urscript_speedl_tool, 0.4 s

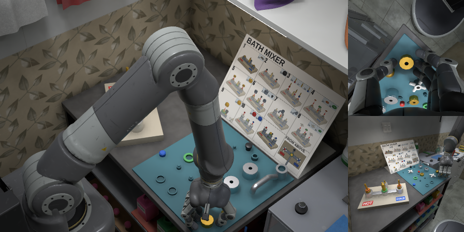R 102 1312 894, 0 100 0, -97 0 24, 43, tips 0 -35 176, 30 31 178, 0 31 178, -30 32 178. Base. Camera 1343, 0 71 71, 100 0 0

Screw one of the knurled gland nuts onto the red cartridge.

speedl(in_tool([0.000, 0.000, 0.000, 0.00, 0.00, 0.00]), a=5)
rq_move(218)
set_thumb([0.000, 0.006, -0.005])
set_index([0.000, 0.003, -0.002])
set_middle([0.000, 0.001, -0.003])
set_ring([0.000, 0.002, -0.002])
set_base([0.000, 0.000, 0.000])
